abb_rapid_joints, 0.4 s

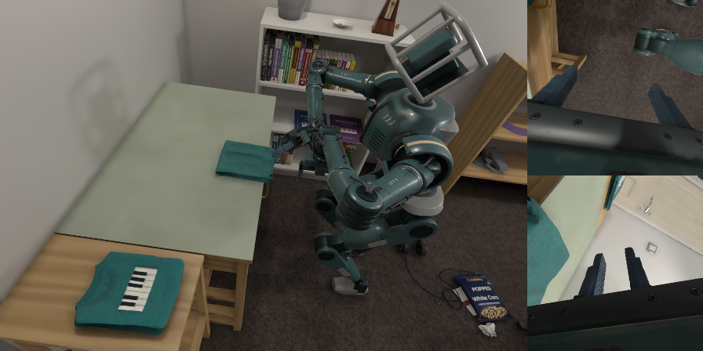R joints 87 30 -113 122 -25 -48 -20, 457 69 133, 66 74 -12, -42 49 76, 28. L joints 103 49 -100 135 97 -84 -6, 312 155 95, 0 0 -100, -100 0 0, 100. Torso joints 228. Base. Camera 474 894 826, 2 -71 -71, -99 -12 9
T_ROB_R: MoveAbsJ [86.9,29.6,-113.2,122.1,-24.7,-48.1,-19.9], vmax, fine, tool0;
T_ROB_R: g_MoveTo 28.3;
T_ROB_L: MoveAbsJ [103.4,49.2,-99.8,134.6,96.6,-84.1,-5.7], vmax, fine, tool0;
T_ROB_L: g_MoveTo 99.7;
Set_torso [228.5];
Set_base [0.0,0.0,0.0];

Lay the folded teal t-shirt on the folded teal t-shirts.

T_ROB_R: MoveAbsJ [84.2,28.4,-115.0,127.5,-13.7,-73.0,-0.7], vmax, fine, tool0;
T_ROB_L: MoveAbsJ [103.5,49.2,-99.7,134.6,96.7,-84.2,-5.7], vmax, fine, tool0;
Set_base [0.2,-0.1,0.0];
